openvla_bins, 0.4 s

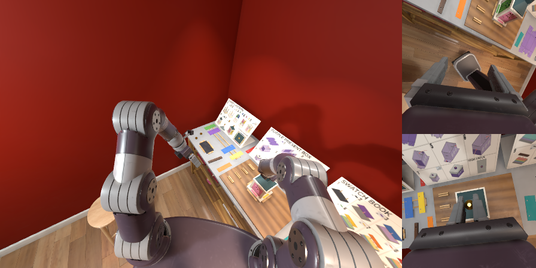R 410 236 785, 50 37 78, 49 62 -61, 21. L -47 142 738, 42 66 63, 60 32 -73, 94. Base. Camera 966, 0 -71 -71

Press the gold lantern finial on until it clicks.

129 128 129 126 128 128 0 128 128 128 128 128 128 255 128 128 128
